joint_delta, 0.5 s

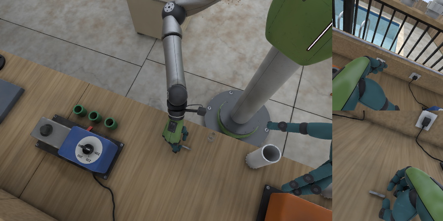R joints 64 28 -82 84 57 -41 46, 609 2 21, -10 33 -94, 93 37 3, 9, tips 17 30 106, 18 64 108, 6 44 74, -10 40 66, -21 39 59. L joints 96 57 -63 128 52 -95 138, 541 205 445, 68 -49 -55, -56 -83 5, 96, tips 15 12 123, 21 -106 124, 4 -106 125, -13 -107 122, -28 -104 102. Camera 730 134 855, -18 -32 -93, -78 62 -7

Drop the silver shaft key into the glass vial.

R496489500490492502503501t500500500i500500500m500500500r500500500l500500500
